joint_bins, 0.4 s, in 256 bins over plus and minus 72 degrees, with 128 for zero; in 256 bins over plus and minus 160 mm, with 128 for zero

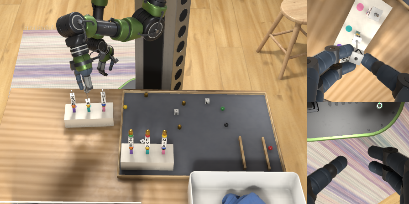R joints -20 -12 37 14 -64 10, 73 -199 505, 0 0 -100, 100 0 0, 27, tips 0 -23 145, 12 22 147, -12 22 147. L joints -13 17 103 -41 -106 -117, 557 182 995, 0 0 -100, 39 92 0, 7, tips 0 12 145, 12 -14 147, -12 -9 146. Torso joints 684. Base. Camera 1283 1043 2102, -54 -42 -73, -63 78 2

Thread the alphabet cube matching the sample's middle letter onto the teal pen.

128 128 128 128 128 128 55 128 128 128 128 128 128 128 128 128 128 128 127 128 129 129 0 128 128 128 128 128 128 128 128 128 128 128 128 128
